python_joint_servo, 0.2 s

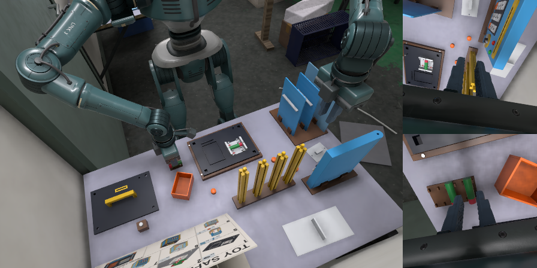R joints 86 43 -125 104 -105 54 -24, 399 -216 50, 0 0 -100, 100 1 0, 22. L joints 103 28 -109 69 105 -81 130, 575 189 277, 1 -1 -100, 100 4 1, 18. Torso joints 472. Base. Camera 843 -202 768, -57 13 -81, 35 93 -10
right.servo_j([1.494, 0.756, -2.184, 1.820, -1.829, 0.943, -0.417])
right.gripper.move(0.022)
left.servo_j([1.791, 0.488, -1.908, 1.203, 1.838, -1.420, 2.277])
left.gripper.move(0.018)
torso.move(0.472)
base.move(0.000, 0.000, 0.000)

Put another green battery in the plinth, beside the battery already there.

right.servo_j([1.468, 0.744, -2.185, 1.794, -1.842, 0.926, -0.408])
left.servo_j([1.791, 0.488, -1.908, 1.201, 1.839, -1.421, 2.276])
